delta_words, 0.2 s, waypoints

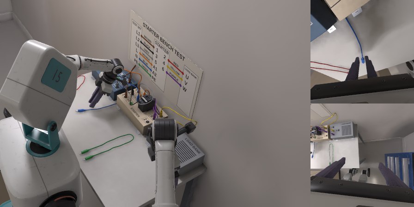R 115 904 669, 10 96 26, 39 20 -90, 128. L -209 1257 1311, -46 88 -12, 25 -1 -97, 22. Base. Camera 1309, 7 68 73, 100 -10 0

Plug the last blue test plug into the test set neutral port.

R right 0 tipaway 0 L left 17 down 2 near 5 tipaway 0
